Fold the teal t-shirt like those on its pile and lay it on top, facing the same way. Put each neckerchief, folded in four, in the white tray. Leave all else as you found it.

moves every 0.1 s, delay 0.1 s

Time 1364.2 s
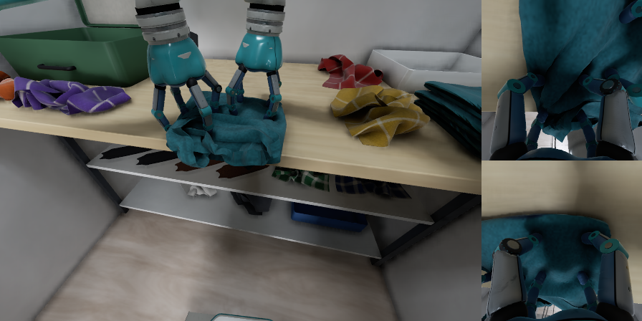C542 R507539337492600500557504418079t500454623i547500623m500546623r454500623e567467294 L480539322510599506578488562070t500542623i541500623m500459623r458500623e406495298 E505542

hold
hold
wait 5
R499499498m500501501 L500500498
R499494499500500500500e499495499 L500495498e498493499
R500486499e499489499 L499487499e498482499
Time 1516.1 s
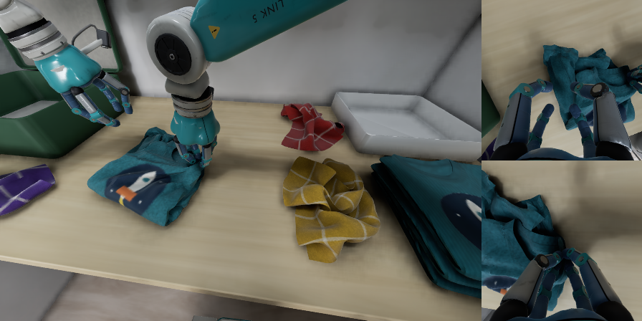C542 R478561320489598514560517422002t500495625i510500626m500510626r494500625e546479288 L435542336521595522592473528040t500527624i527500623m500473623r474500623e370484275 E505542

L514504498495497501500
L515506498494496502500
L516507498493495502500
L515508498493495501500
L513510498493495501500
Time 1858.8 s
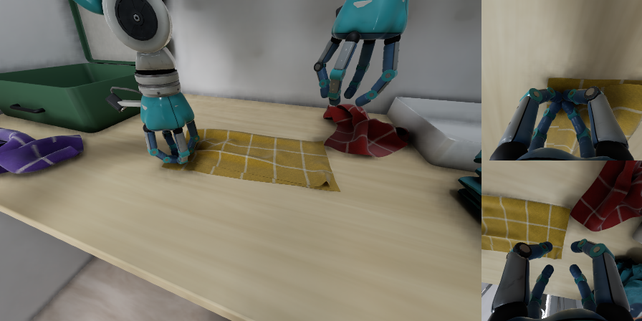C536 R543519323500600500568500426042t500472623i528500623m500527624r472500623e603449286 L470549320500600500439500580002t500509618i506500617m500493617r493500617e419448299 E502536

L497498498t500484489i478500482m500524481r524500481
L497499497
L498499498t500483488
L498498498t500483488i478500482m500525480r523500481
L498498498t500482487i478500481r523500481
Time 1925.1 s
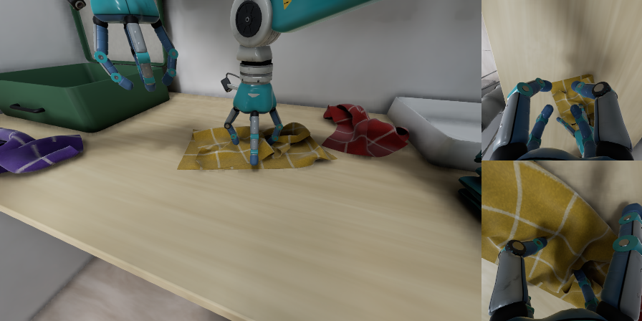C536 R508548336500600500600500496062t500462623i596500608m500538623r407500611e565474296 L462514328500600500450500587043t500528623i529500623m500472623r471500623e398453294 E502536

R500499499
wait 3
R500500499
hold
R500501499
R500502499
R500503499
R500504499
hold
hold
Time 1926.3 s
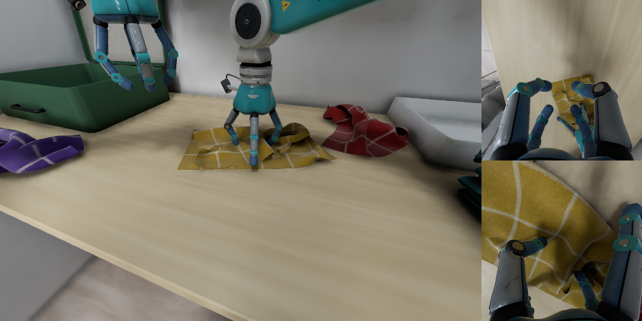C536 R508549337500600500600500496062t500463623i596500608m500538623r407500611e564474296 L462514328500600500450500587043t500528623i529500623m500472623r471500623e398453294 E502536

Rt500508500m500492500r497500497
Rt500512500m500489500
Rt500512500m500489500
Rt500505500m500491500
Rt500503500m500496500
Rt500502500m500496501
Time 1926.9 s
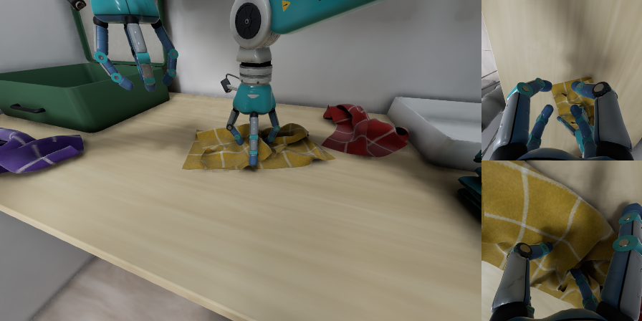C536 R507549337500600500600500496042t500473623i596500608m500528623r407500612e564474296 L462514328500600500451500587043t500528623i529500623m500472623r471500623e398453294 E502536

Rt500506498i499500501m500493498r497500497
Rt500516493i496500503m500478491r499500499
Rt500524488i495500504m500468482r502500501
Rt500516492i495500504m500478488r504500503
Rt500504500i495500504m500494499r504500503
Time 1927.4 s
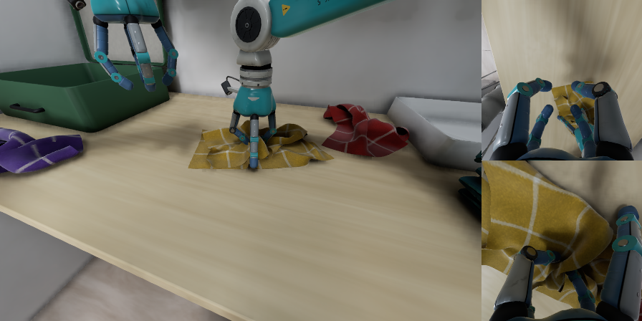C536 R508550336500600500600500496000t500492615i593500611m500505613r410500614e564475296 L462514328500600500451500587043t500528623i529500623m500472623r471500623e398453294 E502536

Rt500498504i495500504m500503505r503500502
Rt500497504i494500504m500505506
Rt500499503i494500504
Rt500500503i494500504m500502503r498500498
Ri495500503m500501503r495500497
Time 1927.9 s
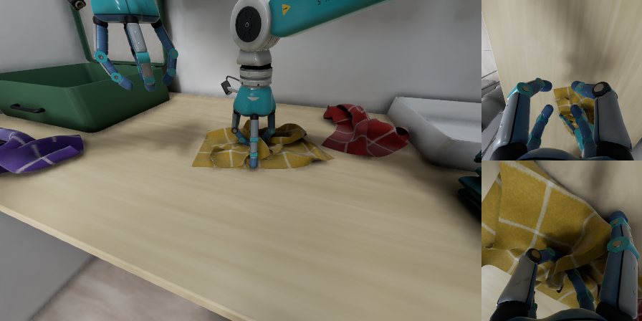C536 R508550336500600500600500496004t500491619i585500617m500509619r417500619e564475296 L462514328500600500451500587043t500528623i529500623m500472623r471500623e398453294 E502536

Ri499500500m500501502r494500495
Rt500498502i503500498m500502502r492500495
Ri506500496m500503502r493500495
Rt500497502i507500496r493500495
Ri506500496m500504502r495500496
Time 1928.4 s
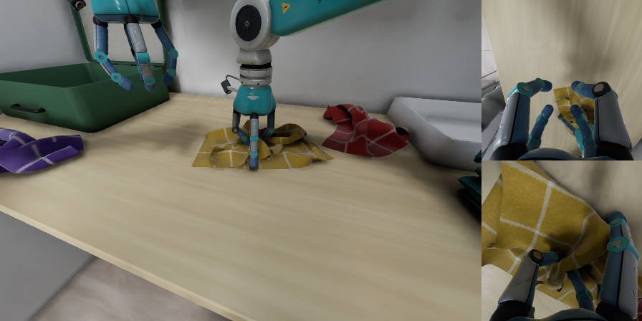C536 R508549336500600500600500496003t500493620i586500616m500509620r410500614e564475296 L462514328500600500450500587043t500528623i529500623m500472623r471500623e398453294 E502536

Rt500496502i505500496
Ri504500497r497500498
hold
Ri502500498
Rt500495503i501500499m500505503r499500499
Rt500489503i502500498m500510503r498500498
R500501499t500483503i503500498m500515503
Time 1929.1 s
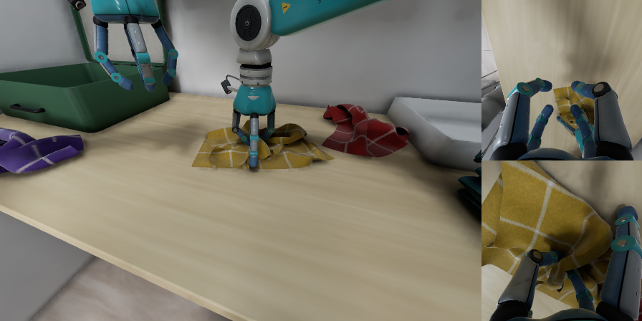C536 R508549336500600500600500496004t500492620i593500611m500509621r406500611e564475296 L462514328500600500451500587043t500528623i529500623m500472623r471500623e398453294 E502536

Rt500482502i503500498m500516502r498500498
Rt500484502m500516502
Rt500487502m500514502
Rt500490502m500512502
Rt500492502m500510502
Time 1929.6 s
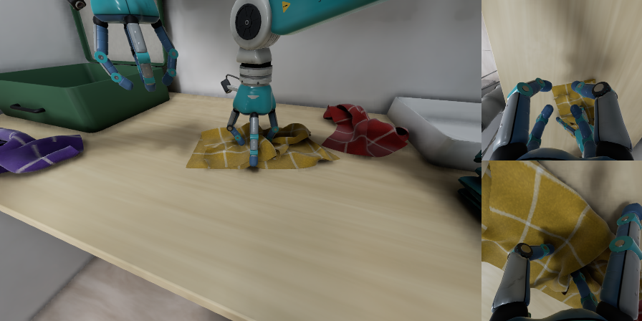C536 R508549336500600500600500496035t500475622i596500608m500524622r404500608e564474296 L462514328500600500451500587043t500528623i529500623m500472623r471500623e398453294 E502536

Rt500495501m500505501
R501502499t500504500i499500501m500494499r502500502
Rt500511497i497500503m500484495r504500504
R501501499t500518493i494500505m500475489r505500504
R501500499i493500505m500480491r505500504
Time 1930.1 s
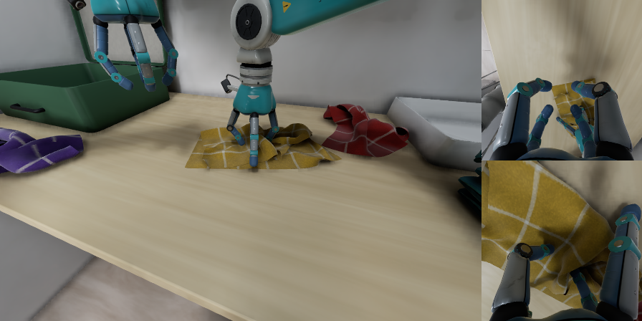C536 R508549336500600500600500496025t500479621i595500610m500518620r406500610e564474296 L462514328500600500451500587043t500528623i529500623m500472623r471500623e398453294 E502536

R500498499t500505499i494500504m500493498r505500504
Rt500498503i495500504m500503504r505500504
R499497499t500496504i494500504m500507506r506500504
Rt500495503i496500502m500508505r503500502
R500497499t500490502i503500498m500516505r497500498
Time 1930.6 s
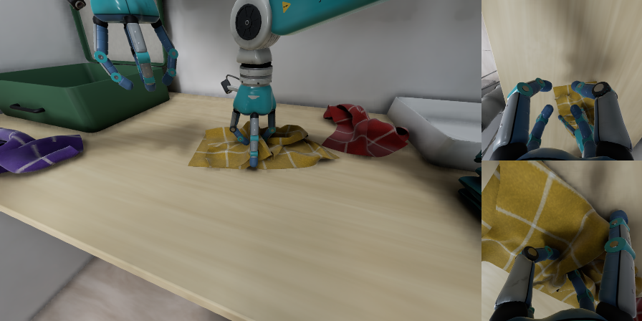C536 R508549336500600500600500496011t500486620i585500617m500510618r414500617e564474296 L462514328500600500451500587043t500528623i529500623m500472623r471500623e398453294 E502536

Rt500479503i510500493m500525504r491500493
Rt500478502i511500492m500525503
R500498499i506500495
R500498499t500490500i504500497m500512500r494500495
Rm500509500r495500496
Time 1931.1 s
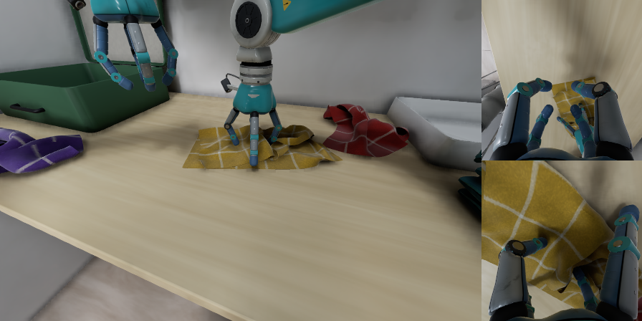C536 R508549336500600500600500496061t500462623i595500610m500536623r408500612e565474296 L462514328500600500450500587043t500528623i529500623m500472623r471500623e398453294 E502536

Rt500499500m500505500r497500497
Rt500501500m500501500r498500498
Rt500504499m500494499r500500499
Rt500509499i499500501m500485498r503500503
R500494499t500507499i499500500m500488498r503500503 L501500497t500499500i499500500m500501500r501500500
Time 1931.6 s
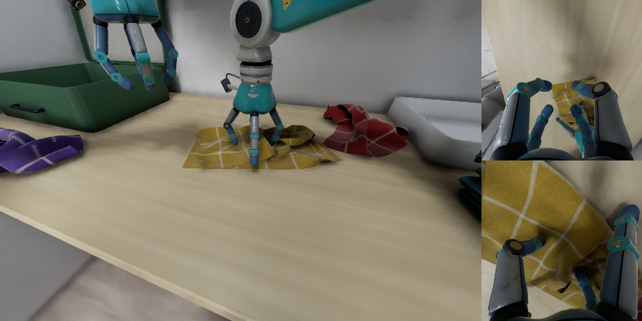C536 R508549336500600500600500496064t500461623i595500610m500539623r405500609e565474296 L462514328500600500450500587043t500528623i529500623m500472623r471500623e398453294 E502536

R500486499t500501500i501500499m500497500r501500501 L503503494
R500477499t500494501i503500498m500508501r498500499 L505507489500499500500e502500501
R500469499t500492501m500511502r497500498 L507510485500498500500
R500468499500501500500t500493501m500510501 L509512485500497500500
R500471499t500487500m500515500 L509514487500497500500
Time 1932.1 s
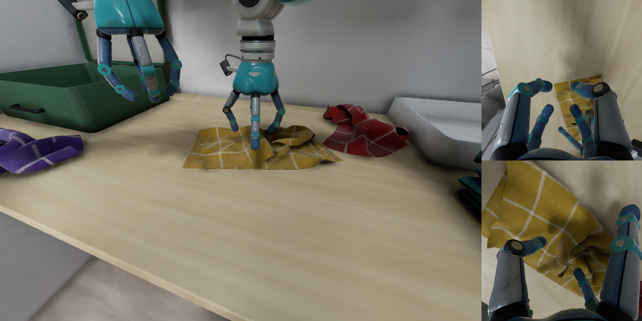C536 R508538336500600500600500496066t500460623i595500609m500539623r404500609e566469296 L465519323500600500449500586041t500527623i528500623m500472623r472500623e399453294 E502536

R502478499500505500500t500481500m500520500 L508513490500498500500
R507485496500511500500t500483500m500518500e508487500 L508512493
R514490493500515500500 L508511494
R521491491500516500500 L507510495
R528493487499516500500 L506510496
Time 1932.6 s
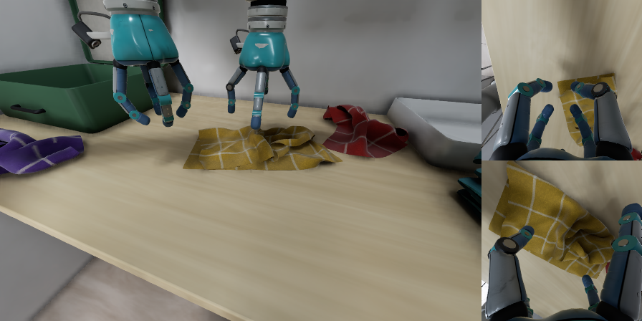C536 R512530334500600500598500478108t500439623i596500608m500560624r405500610e571461296 L469526319500600500446500584041t500527623i528500623m500472623r472500623e402457296 E502536

R535493485500516500500 L505509497
R538495483500515500500 L504508497
R537496483499513500500 L504506497
R533497485499511500500 L502505498
R526498488500509500500 L500503499
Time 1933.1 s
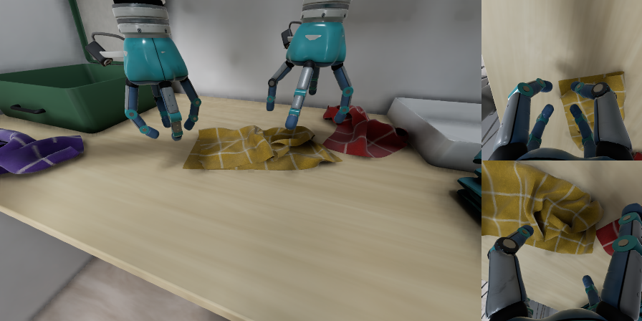C536 R531527326500600500588500452109t500439623i596500608m500561623r405500610e591457293 L472531318500600500447500585041t500527623i528500623m500472623r472500623e404460297 E502536

R517499492500506500500 L500501499
R507498496
hold
hold
hold
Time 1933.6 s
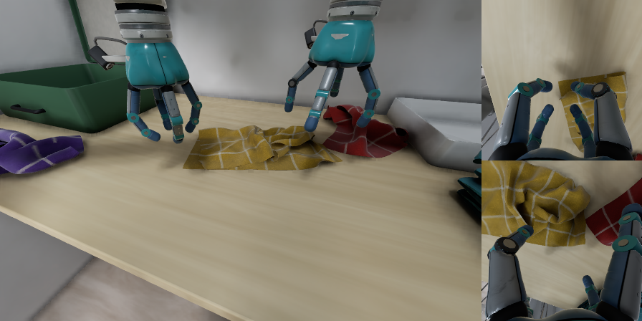C536 R537527324500600500584500446109t500439623i596500608m500561623r405500610e599455290 L472532318500600500447500585041t500527623i528500623m500472623r472500623e404461297 E502536

R500499499
Rm500501500
Rt500498500i497500503m500502500r502500501
Rt500494500i489500508m500506500r509500506
Rt500491500i482500512m500509500r517500510
Rt500492500i480500512m500509500r517500510
Rt500494500r513500506
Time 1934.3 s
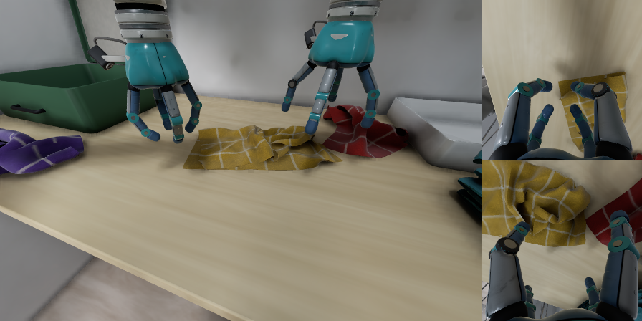C536 R537527324500600500584500446124t500431623i584500618m500569623r418500619e599455290 L472532318500600500447500585041t500527623i528500623m500472623r472500623e404461297 E502536

Ri492500504
Rt500499500
hold
Rt500505500i495500500m500496500r504500500 Lt500496500i496500500m500503500r504500500
R501499500t500512500i487500500m500488500r512500500 L500499499501499500500t500495500i495500500m500504500r505500500
R503499500r512500500 Lt500495500i495500500m500504500r505500500
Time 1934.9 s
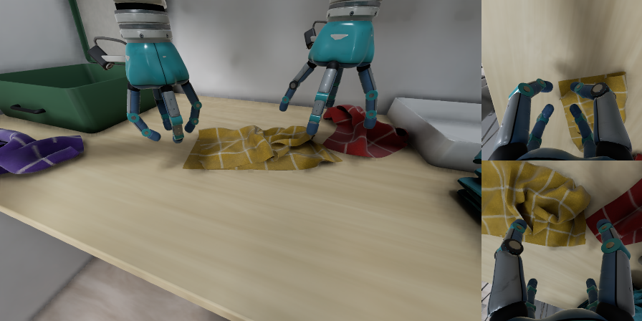C536 R537527324500600500584500446126t500430624i570500624m500570624r430500624e599455290 L472532318500600500446500584038t500525623i526500623m500474623r474500623e404461297 E502536

R504500499500499500500t500509499i489500499m500490499r511500499 L501499500500499500500t500499500i499500500m500501500r502500500
R504501499t500506499i489500499m500490499r511500499 L502500500t500494498i492500497m500507498r508500497
R505501499t500506500i488500500m500489500r511500500 L503501500500498500500t500499500i498500500m500502500r502500500
R506501499500499500500t500506500i487500500m500488500r512500500 L502501499t500497499i495500499m500504499r505500499
R506502499t500506500i487500500m500488500r513500500 L502501499500498500500t500502501i502500501m500499501r498500501
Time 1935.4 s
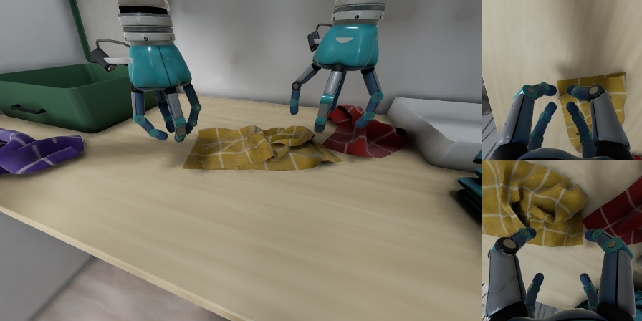C536 R539528324500600499585500447095t500444623i551500623m500552623r449500623e600456289 L473533318500600500444500583027t500520623i520500622m500479622r480500622e405461298 E502536

R506502499t500507500i488500500m500488500r512500500 L502501500500498500500i502500501
R505502499500499500500t500508500i495500500m500490500r505500500 L502501500500498500500
R505502499t500509500i495500500m500495500r505500500 L502501500
R505502499t500509500m500497500 L502501500500498500500
R505502499501499500500t500502500i495500500m500495500r505500500 L502501499
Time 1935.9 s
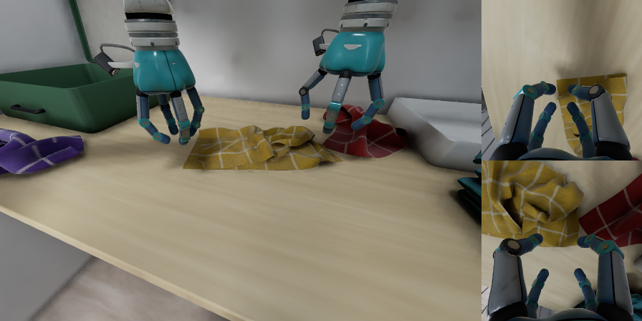C536 R542530324500600499586500448069t500456623i539500623m500538623r461500623e603457288 L474534318500600500441500581029t500521623i521500623m500478623r479500623e406462298 E502536

R504502500t500511498i481500495m500481495r519500495 L502501499500498500500
R504502500500499500500t500503500i499500500m500498500r501500500 L501501499
R504502499t500512498i489500497m500489497r511500497 L501501500501498500500
R504503499t500499501i509500502m500509502r491500502 L502501500
R504503499500499500500 L502501499500498500500
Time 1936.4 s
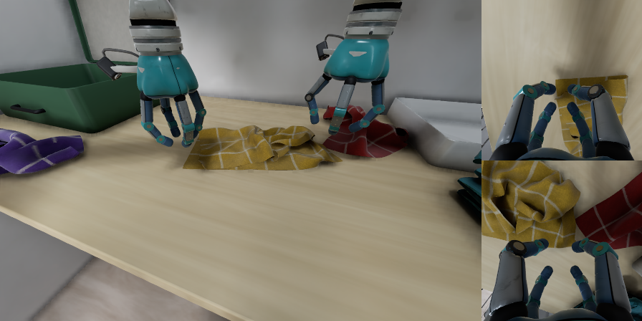C536 R545532324500600500586500450047t500467622i528500621m500527621r472500621e604458287 L475536319500600501438500579029t500521623i521500623m500478623r479500623e407463298 E502536

R503502499t500496501 L501502499
R503502499500499500500 L501502499500498500500
R503503499 L501502499500498500500
R502503499500499500500 L501502500500498500500
R502503499t500504500i496500500m500496500r504500500 L500502500500498500500
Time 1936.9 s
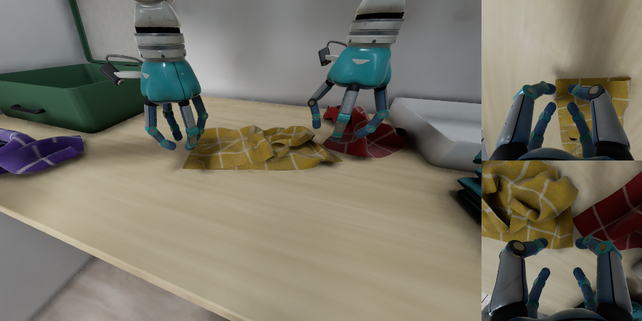C536 R547534324500600499587500451059t500464623i536500623m500536623r463500623e605459287 L475538318500600500436500577029t500521623i521500623m500478623r479500623e408464299 E502536

R502503500t500512500i489500500m500489500r512500500 L500501499500498500500
R502503500t500508498i489500497m500489497r511500497 L501501499
R501503499500499500500t500502500i498500500m500498500r502500500 L501502499500498500500
R501503499t500502500i498500500m500498500r502500500 L500503499
R501504499t500512496i485500495m500485495r515500495 L500503499
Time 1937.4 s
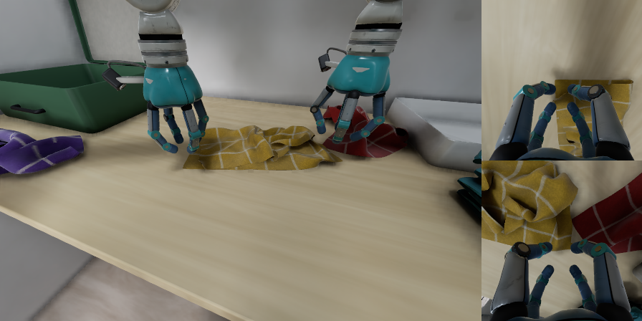C536 R547537324500600499588500452043t500472623i528500622m500528622r472500622e606460287 L476539319500600500433500574029t500521623i521500623m500478623r479500623e408465299 E502536

R501504499t500502501i499500501m500498501r502500501 L500502499
R502504499t500504499i494500498m500493498r507500498 L500502499
R501504499t500512496i484500493m500484493r516500493 L499503499
R501504499t500498501i503500502m500503502r497500502 L500503499
R501504499m500508503 L500503500501499500500
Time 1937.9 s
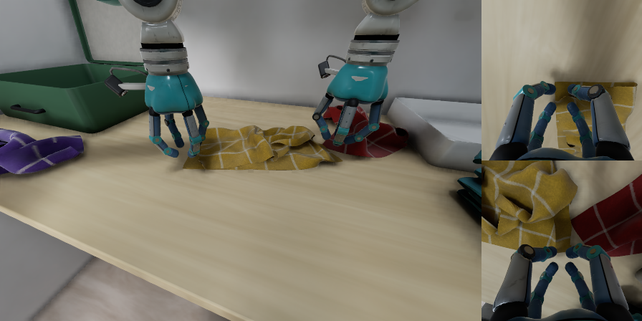C536 R548540324500600499588500452016t500484620i514500618m500513618r487500618e606462287 L475542319500600500433500574029t500521623i521500623m500478623r479500623e409467299 E502536

R501504499 L500502500
R500504499 L500502499500500500500
R500502499 L500501499
R500501499r499500500 L500501499
hold
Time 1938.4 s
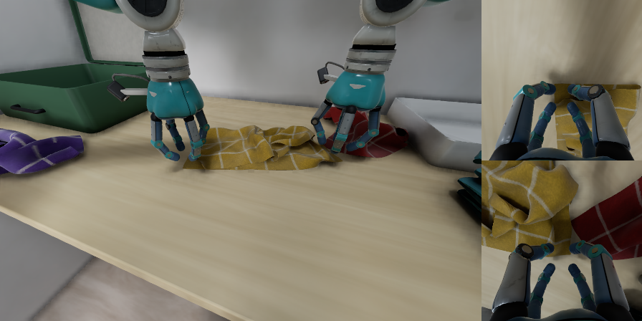C536 R548542324500600499588500452036t500475623i525500623m500524623r476500623e606463287 L476543319500600500432500574029t500521623i521500623m500478623r479500623e409468299 E502536

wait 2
R500500499 L500500499
R500502499 L500501499
R500505499 L500503500
R500506499 L500505500
R500507499 L500507499
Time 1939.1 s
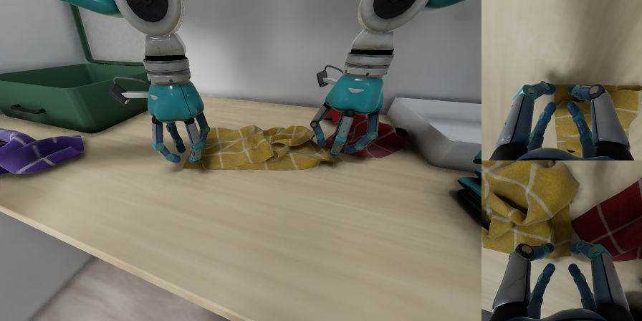C536 R548544324500600499588500452036t500475623i525500623m500524623r476500623e606465287 L476545319500600500432500574029t500521623i521500623m500478623r479500623e409469299 E502536

R500507500e498501501 L500507498
R500507500 L500506499
R500506499 L500505499
R500505499 L500504499
R500503499 L500503499
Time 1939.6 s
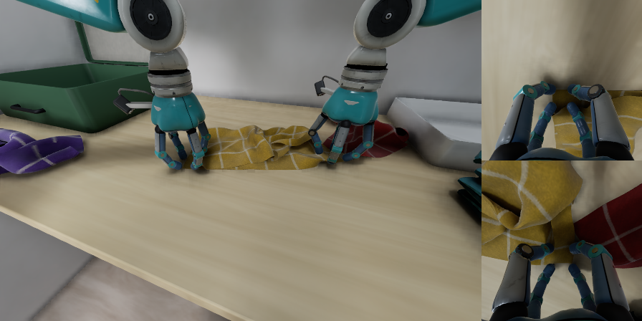C536 R548549324500600499588500452036t500475623i525500623m500524623r476500623e605466288 L476549319500600500432500574029t500521623i521500623m500479623r479500623e410471299 E502536

hold
hold
R500501499500500500500t500503500i497500500m500498500r504500500 Lt500496500i497500500m500502501r502500501
Rt500505500i496500500m500496500r505500500 Lt500495500i495500500m500503501r504500501
R499501500t500505500i496500500r505500500 L500503500t500495500m500504501
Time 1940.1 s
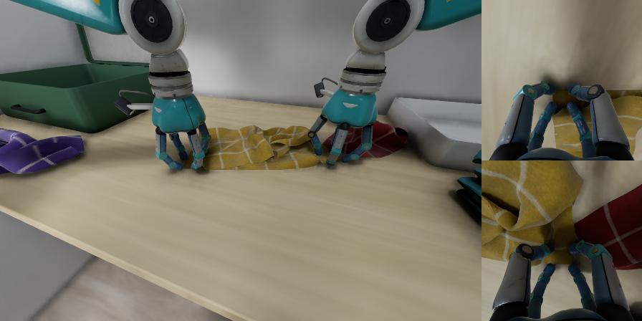C536 R548549324500600500588500452034t500476623i523500623m500524623r477500623e605467288 L476549319500600500432500574026t500520623i521500623m500480623r480500623e410471299 E502536

Rt500505500i495500500m500496500r506500500 Lt500495500i495500500m500504500r505500500
R500501499t500505500i496500500m500496500r505500500 Lt500495500i495500500m500505500r505500500
Rt500505500i496500500r506500500 Lt500495500i495500500r505500500
Rt500505500i495500500m500496500r506500499 Lt500494500i494500500m500505500r500500499
Rt500505500m500496500r506500499 Lt500494500i494500500m500499500r499500500
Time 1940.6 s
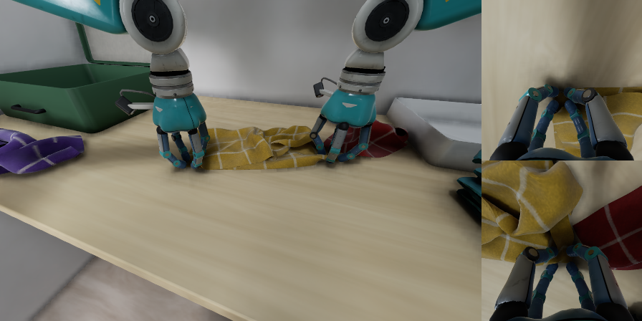C536 R548549324500600500588500452021t500484623i518500623m500519623r483500624e605467288 L476549319501600501433500574016t500513624i515500624m500484623r484500624e410471299 E502536

Rt500505500i495500500m500496500r506500500 Lt500493499i493500499
Rt500506500i495500500m500495500r506500500 Lt500493499i493500499
Rt500506499i495500500m500495500r507500499 Lt500494499i494500499m500499500
Rt500507499i494500500m500495500r508500499 Lt500494500i494500500
Rt500502499i494500500m500495500r509500499 Lt500494499
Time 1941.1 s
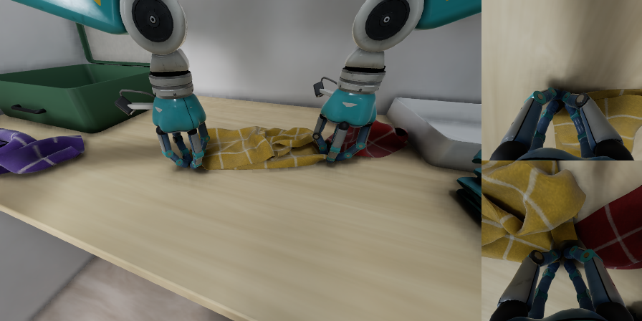C536 R548549324500600500588500452011t500489624i512500624m500514623r486500625e605467288 L476549319500600500432500574007t500504624i509500624m500483623r484500623e410471300 E502536

Ri494500499m500495500r504500498 Lt500495499i493500501
Ri493500499m500494500 L500504500i492500501
Ri493500501m500494500 Li490500500
Ri492500502m500494500 Lt500487492i481500487m500514493r514500493
Rt500506497i491500494m500491495r510500495 Lt500477483i468500471m500527483r528500482
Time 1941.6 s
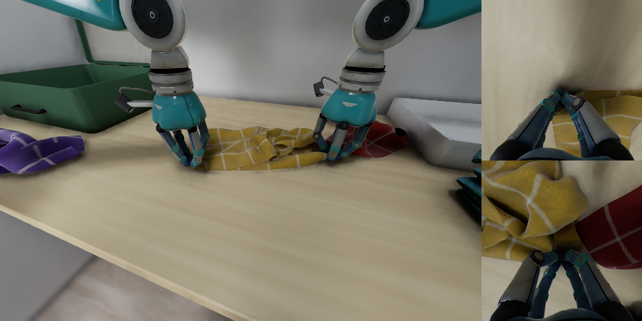C536 R548549324500600500588501452005t500490624i506500625m500509625r489500624e605467288 L476548319500600501432500574006t500503625i507500628m500483623r484500623e410471300 E502536

Rt500517490i477500481m500476482r525500484 Lt500469474i459500454m500535472r535500471
Rt500526481i467500465m500466468r536500470 Li459500457m500527478r528500476
Rt500527479i464500462m500464464r538500466 Lt500473476i459500459m500526478
Ri465500464m500465466 Li460500459r527500477
R501500500m500466467 L500500501
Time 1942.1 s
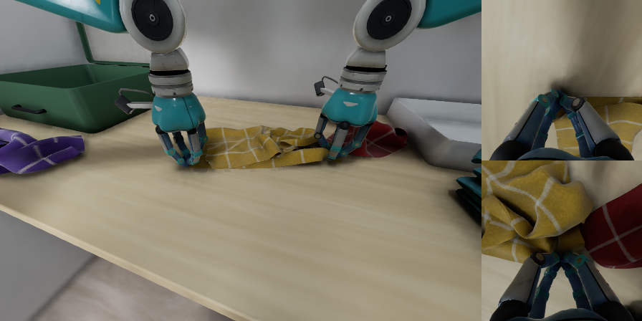C536 R548549324500600500588501452000t500494622i504500623m500505622r493500622e605466288 L476548319500600500432500574000t500500623i506500625m500493618r493500619e410471300 E502536

Rr534500468
hold
Lt500476477
Li461500459m500525478
Lt500479480i463500464m500522482r523500480
R499498500 L500498499t500484486i470500475m500515489r516500488
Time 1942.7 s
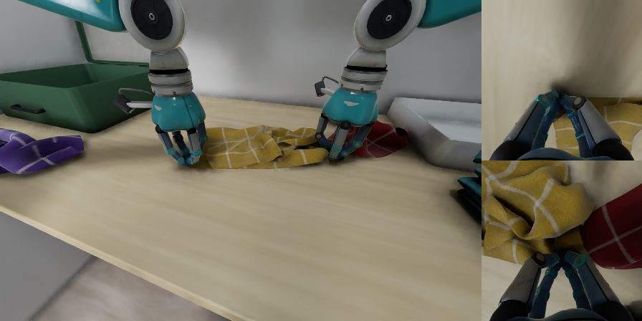C536 R549549324500600500588500452000t500494622i504500623m500505622r494500622e605466288 L476548319500600500432500574000t500500622i506500625m500493618r493500619e410471299 E502536

R499495500 L500496499t500490492i479500485m500506496r507500495
R499492499501501500500 L501492500t500497497i489500493m500497502r498500501
R498488499 L501489500t500499498i494500496m500493503r494500502
R498486499500501499500 L501486500t500499498m500493503r495500502
R498485499 L501485500t500502500i499500499m500494504r495500503
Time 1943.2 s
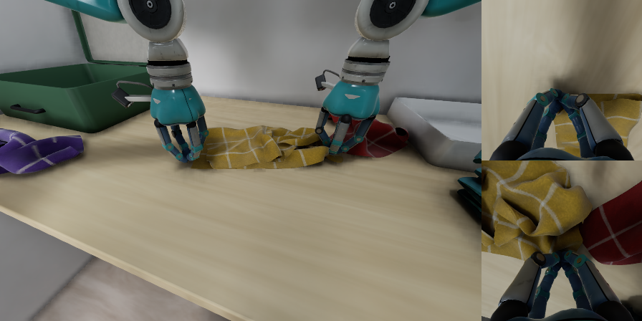C536 R548545324500600501587500451000t500494622i504500623m500505622r494500622e605465288 L476545319500600500432500574000t500502621i508500625m500489620r489500620e410470299 E502536

R498484499500501500500 L502485500r496500503
R498485499 L502486499t500502501m500499502r498500502
R498487499500501500500 L501487499m500502501r501500501
R498490500 L500490500m500503500r502500500
R498493500500501500500 L500493500i497500499m500504500r503500500
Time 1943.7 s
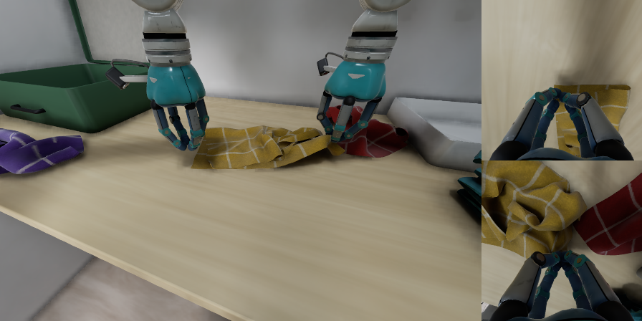C536 R547538324500600500587500450000t500494622i504500623m500505622r494500622e605461287 L477538319500600500432500574004t500504622i510500625m500486623r485500623e409466299 E502536

Lt500505500m500505500r504500500
R500498499 Lr504500500
Lm500505500r504500500
Lt500505501m500505500r505500500
L501499499t500510501i512500499m500492500r493500500
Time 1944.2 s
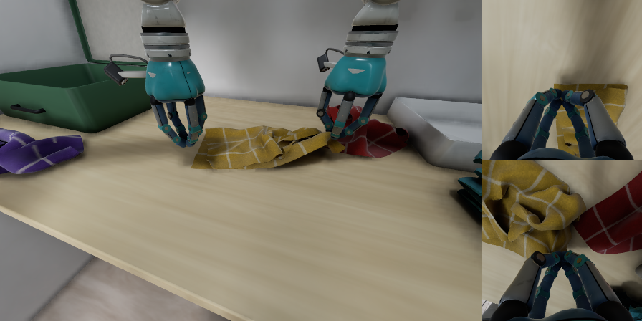C536 R546537324500600500586500449000t500494622i504500623m500505622r494500622e605460287 L477537319500600500432500574003t500508621i508500625m500491624r490500623e409465299 E502536

Lt500517500i520500499m500483499r485500499
L501500499t500513500i518500499r485500499
L501501500i511500500m500489500r490500500
L501501500t500502501i504500500
L502501499
